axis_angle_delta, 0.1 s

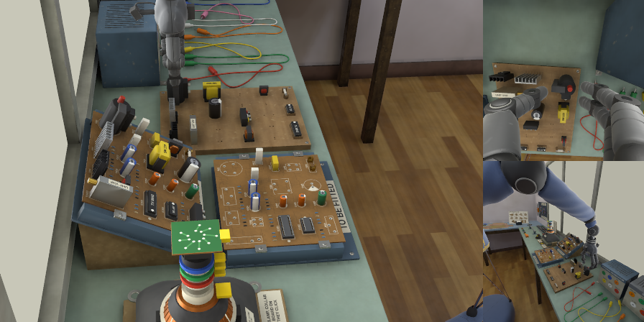R 949 -226 862, 0 0 -100, 27 -96 0, 58, tips 0 -40 177, 15 40 178, -15 39 178. Base. Camera 623 947 1591, 11 -76 -64, -99 -16 3

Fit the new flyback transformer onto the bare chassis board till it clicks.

position: -0.1 0.1 -1.8; rotation: 0.00 -0.01 -1.00 0.7; gripper: 5.8; thumb: 0.0 0.0 -0.1; index: 0.0 0.0 0.0; middle: 0.0 0.0 0.0
